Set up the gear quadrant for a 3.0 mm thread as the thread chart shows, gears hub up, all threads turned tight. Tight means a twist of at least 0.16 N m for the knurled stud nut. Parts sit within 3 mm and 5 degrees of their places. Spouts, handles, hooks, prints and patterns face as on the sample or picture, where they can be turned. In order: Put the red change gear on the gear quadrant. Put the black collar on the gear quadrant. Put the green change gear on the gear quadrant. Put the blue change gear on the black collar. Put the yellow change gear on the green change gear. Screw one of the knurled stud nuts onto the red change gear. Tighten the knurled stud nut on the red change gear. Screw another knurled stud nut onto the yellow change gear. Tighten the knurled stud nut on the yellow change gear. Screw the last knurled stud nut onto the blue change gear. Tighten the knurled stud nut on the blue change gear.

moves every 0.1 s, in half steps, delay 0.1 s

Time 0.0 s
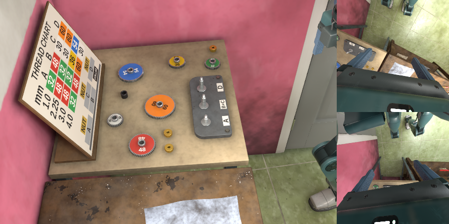C550 R617678478500600499530499405110e585657537 L584662416501600500531499405110e631620359

hold
B503501501
B511502503
B522505507
B533507510
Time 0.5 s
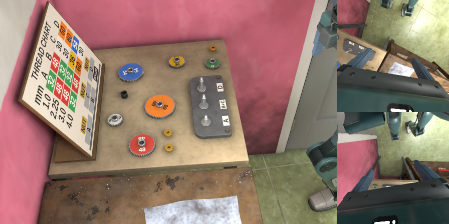C550 R613678476500600499531499405110e580657534 L582661413500600499531499405110e628620357

B544510513
B552512516
B559514519
B563515520
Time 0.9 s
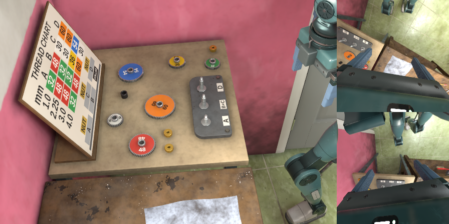C550 R594678462500600499535499406110e559657518 L565662398500600499536499407110e614620343

B566515520
B567515520
B566516521
B565516520
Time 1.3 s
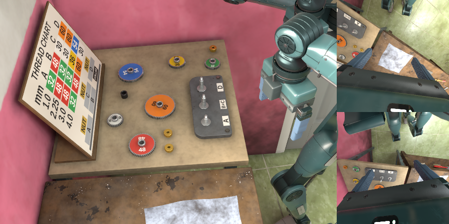C550 R568678441501600499541499409110e530657496 L543662376501600499541499409110e596620325

B559514519
B554512517
B545510514
B535508511
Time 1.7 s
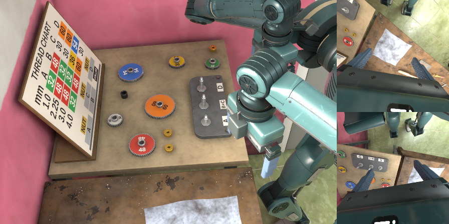C550 R548678423501600500545499411110e508657476 L527662356501600500546499411110e582620308

B524506508
B514503504
hold
hold
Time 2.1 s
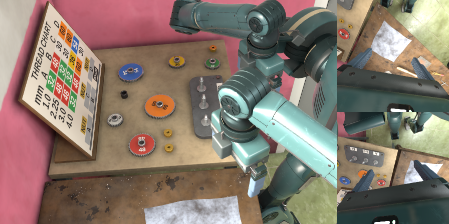C550 R543678417501600500546499411110e501657470 L522662350501600500547499412110e578620303

hold
hold
hold
hold
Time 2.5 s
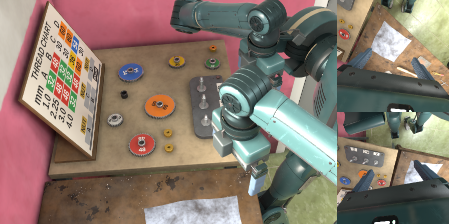C550 R543678418501600500546499411110e501657470 L522662351501600500547499412110e578620303

hold
R488508501500502500460e506502521
R471518502500504500460e514504542
R447532505500508500460e527504565
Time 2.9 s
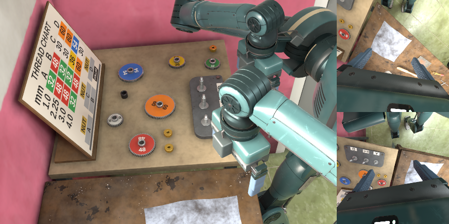C550 R540680418501600500545499411098e503658474 L522662351501600500547499412110e578620303

R429544506500510500460e536504581
R412554507500510500460e541502577
R402560508500510500460e535516563
R398562507501510502500e525526543
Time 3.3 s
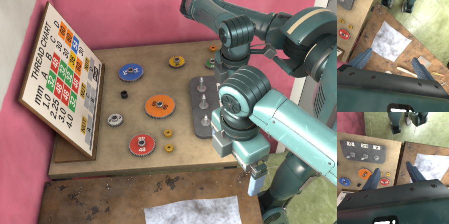C550 R524690419501600500539499408062e510659489 L522662351501600500547499412110e578621303

R398564509501510502500
R398564509499510502500
R400562508499510502500
R400564508501512502500
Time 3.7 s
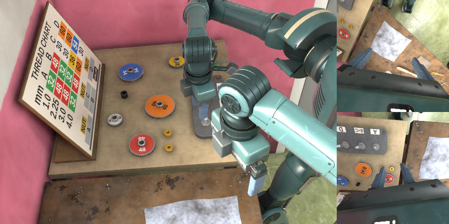C550 R503703421501600500532499405040e513665493 L522662351501600500547499412110e578621304

R402562506501510502500
R400562506501510502500
R400562506501510502500
R400564506499510502500
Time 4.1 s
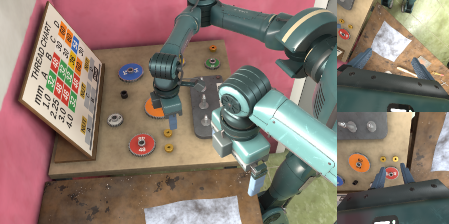C550 R482716423501600500524500403040e511669491 L522662351501600500547499412110e578621304

R403566503499510502500
R414568504500510500500
R426564503500510500500
R452552500499508502500
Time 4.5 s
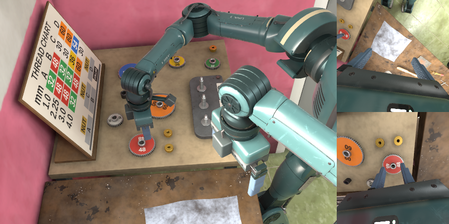C550 R464730425501600500517500402040e508674484 L522662351501600500547499412110e578621304

R475538499499506502500
R491520498501504502500
hold
hold
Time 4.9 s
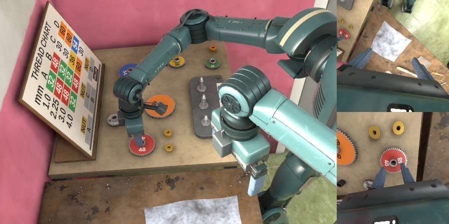C550 R461735425500600500514500401040e507676482 L522662351501600500547499412110e578621304

R499500498
R499502498
R502508499
R504518499
R504528499
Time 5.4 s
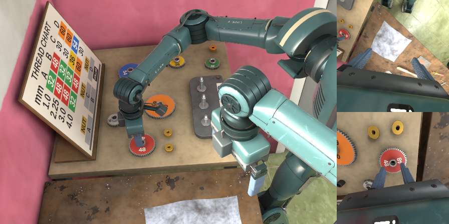C550 R461736424500600500514500401040e508677482 L522662351501600500547499412110e578621304

R504532499
R504526499
R502518499
hold
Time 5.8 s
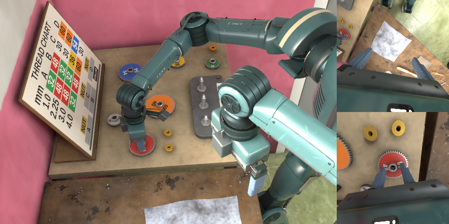C550 R462742424500600500514500401040e508678482 L522662351501600500547499412110e578621304

hold
hold
R500500500500500500473
hold
hold
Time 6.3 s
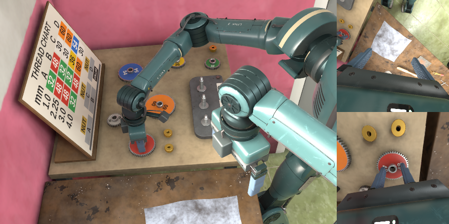C550 R462742424500600500514500401034e508679482 L522662351501600500547499412110e578621304

hold
hold
hold
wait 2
R504488501
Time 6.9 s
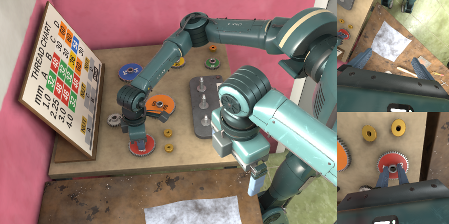C550 R462742424500600500514500401023e508679482 L522662351501600500547499412110e578621304

R512474505
R531458512
R556450519
R577454529
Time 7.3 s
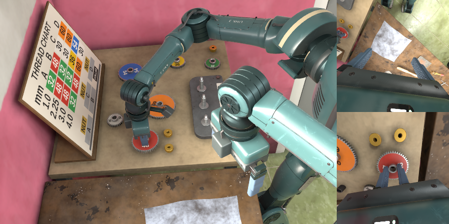C550 R468736426500600500514500401023e510676488 L522662351501600500547499412110e578621304

R592462536
R599472538
R601476537
R602478537
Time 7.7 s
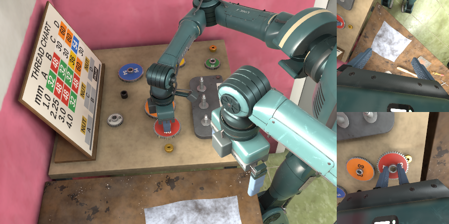C550 R488729434500600500514500401023e520671501 L522662351501600500547499412110e578621304

R602480537
R596484534
R582490532
R558498520
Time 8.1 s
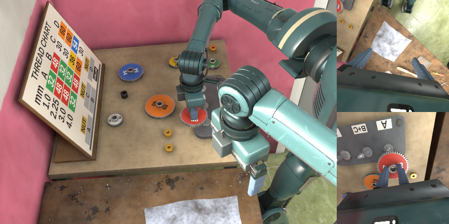C550 R507726441500600500515501401023e532666511 L522662351501600500547499412110e578621304

R537504512
R516504506498500501500
hold
R500498500500500500500
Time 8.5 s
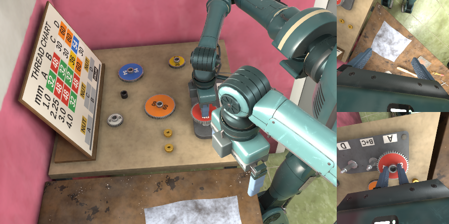C550 R512727443499600500514500401023e536664513 L522662351501600500547499412110e578621304

R500498500
R500500500
R504506499
R508516498
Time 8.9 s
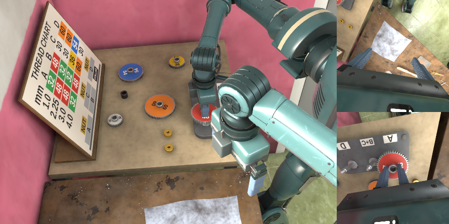C550 R512728443500600500514500401023e535664513 L522662351501600500547499412110e578621304

R507530496
R501540498
R500536500
R500524500
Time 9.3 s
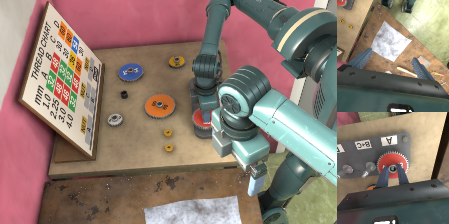C550 R513736442500600500514500401023e534666512 L522662351501600500547499412110e578621304

R500512500
R500506500500500500516
hold
hold
